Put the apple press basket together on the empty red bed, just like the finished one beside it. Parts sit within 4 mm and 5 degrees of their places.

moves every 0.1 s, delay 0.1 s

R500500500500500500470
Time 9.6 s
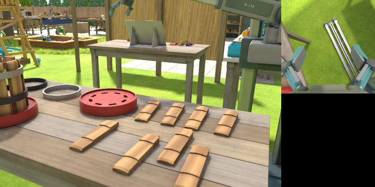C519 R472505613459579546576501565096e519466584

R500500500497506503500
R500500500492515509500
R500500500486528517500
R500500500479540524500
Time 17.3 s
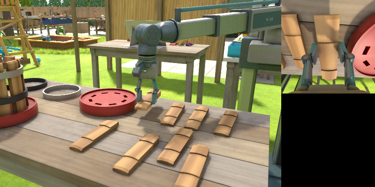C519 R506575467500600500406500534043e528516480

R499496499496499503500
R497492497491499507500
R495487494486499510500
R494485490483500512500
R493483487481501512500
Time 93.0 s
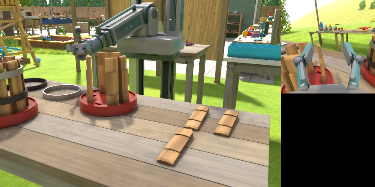C519 R437530506510478403401507488066e448533578

R535467452508510498500
R547476454509509498500
R554484457509508498500
R559493461510507498500
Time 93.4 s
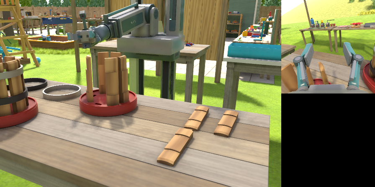C519 R449519489498488401400509501066e463520566

R562500464511506498500
R563508466512506498500
R562513467512506498500
R561520468513505498500
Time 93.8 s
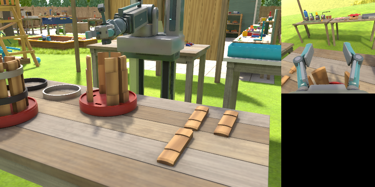C519 R469519477490502401401511510066e483515556

R561524469513505499500
R560529471514505499500
R559532472514505499500
R558535475516506498500
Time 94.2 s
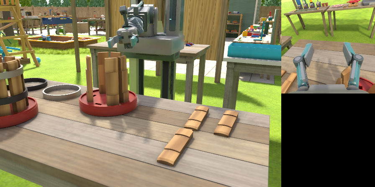C519 R490527466484517403402510518066e502515545

R558537478517506497500
R558539482519506496500
R558541485521505495500
R556541489523505494500
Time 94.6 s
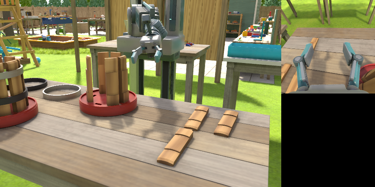C519 R509540459478537410404509528066e521517533

R553540491524504493500
R550539494524504493500
R547538495524503493500
R544536495524503493500
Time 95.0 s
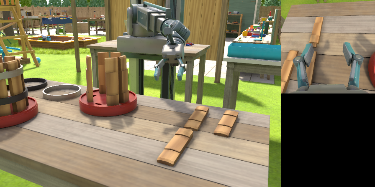C519 R528554456477562425407508535066e537517521

R540534495524503493500
R537533495524503493500
R532532496524502493500
R527531496523502493500
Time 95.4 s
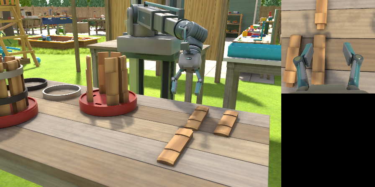C519 R541566454480582446409504540066e547517507

R521528497522502493500
R514524497519502494500
R508518498515502495500
R504511499
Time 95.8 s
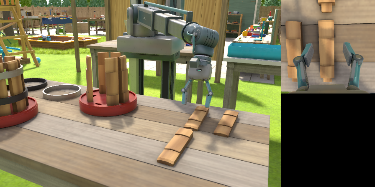C519 R548575453486594468410501543066e550520494

hold
hold
hold
hold
R499510499
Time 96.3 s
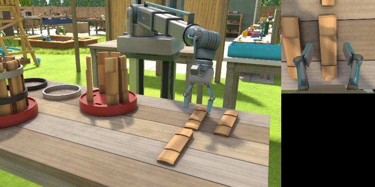C519 R549577453487596473410500544066e550520492

R498519497
R497524497501500500500
R498520497
R499513498
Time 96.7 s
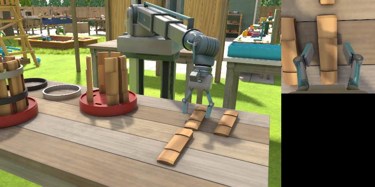C519 R548584452487596474410500544066e549526491

hold
hold
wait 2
R500499500500500500460
R500500500500500500460
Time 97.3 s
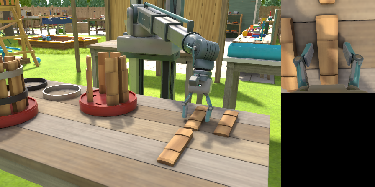C519 R548585452487596474410500544066e549527490

R500500500500500500460
R500500500500500500460
R500500500500500500460
R500500500500500500490
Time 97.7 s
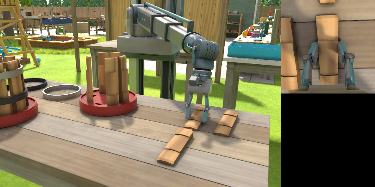C519 R548585452487596474410500544043e549527490

R500500500500500500490
R500500500500500500490
R500493500
R500481500
R500471500
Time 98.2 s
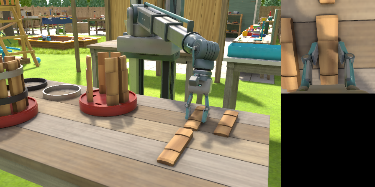C519 R548584452487596474410500544043e549526490

R500468501
R500475500
R500485500
hold
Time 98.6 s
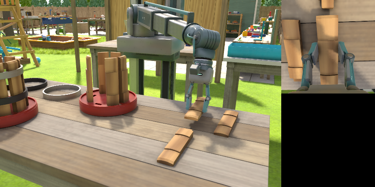C519 R548575452487596474410500544043e549518491

hold
hold
R498493499495500502500
R496485498490500504500
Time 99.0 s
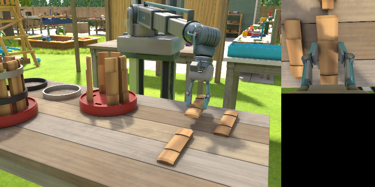C519 R548574452487595473410500544043e549517491

R492477497484499507500
R488473496481499508500
R483472494479499509500
R479473493478500509500
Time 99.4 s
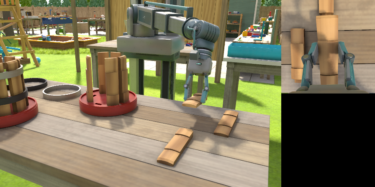C519 R544565450479586454410501543043e549514500

R476473492478499510500
R473473491478499510500
R469472490478498509500
R465471490478497508500
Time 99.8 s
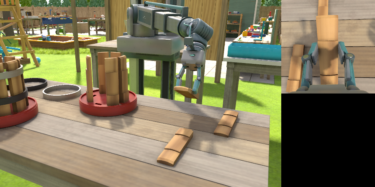C519 R535556447471569433409502542043e545515509

R461470489477496508500
R457469488477495507500
R453467488478494506500
R449466488478493505500
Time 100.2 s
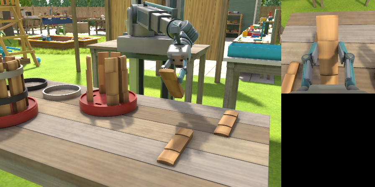C519 R521545443470546416407505536043e533517515

R445466488479491504500
R443467489480490503500
R441467491482488502500
R441467493483487502500
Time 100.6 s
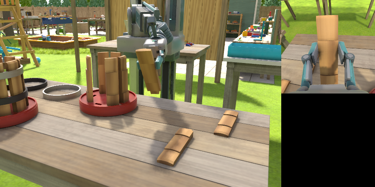C519 R502534439479524405403508523043e512518518

R440467496484486501500
R440468499485486500500
R440469503486485500500
R439469507487484500500
